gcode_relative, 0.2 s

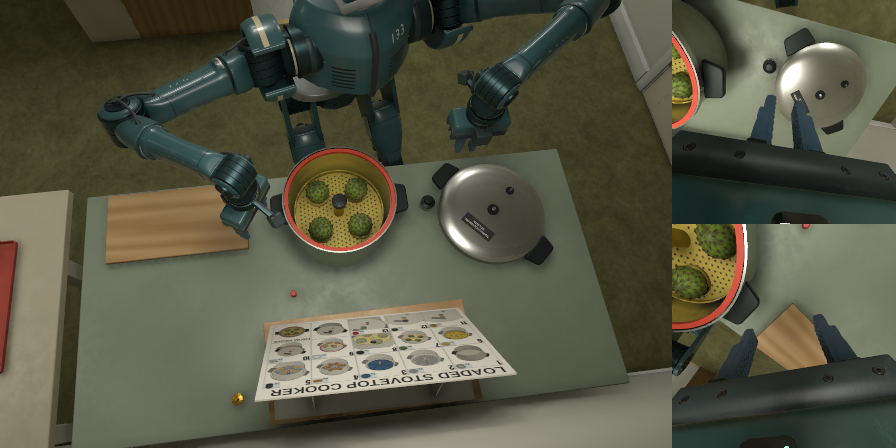R 361 -359 1023, 0 0 -100, 70 -72 0, 68. L 376 126 1060, 0 0 -100, 25 97 0, 20. Base. Camera 746 -326 1962, -31 13 -94, 36 93 1

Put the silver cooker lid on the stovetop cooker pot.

T1 G91 G1 X-1.6 Y15.0 Z15.2 A0.0 B0.0 C0.0 S95.7
T2 G91 G1 X0.0 Y-0.2 Z22.9
